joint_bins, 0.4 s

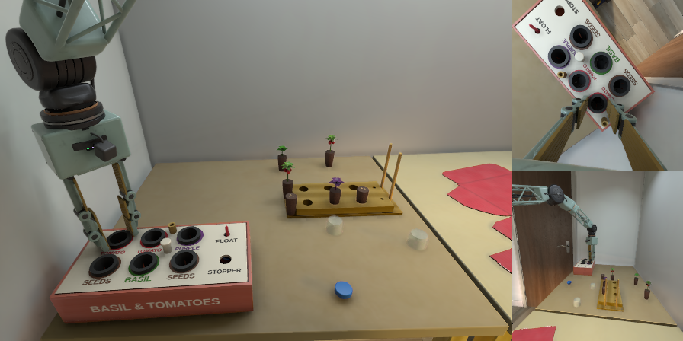R joints 33 68 53 0 59 12, 906 -567 103, 0 0 -100, 71 71 0, 48. Torso joints 221. Base. Camera 606 -109 487, 1 -88 -48, -100 1 -4

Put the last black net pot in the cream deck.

128 128 129 128 127 128 91 128 128 128 128
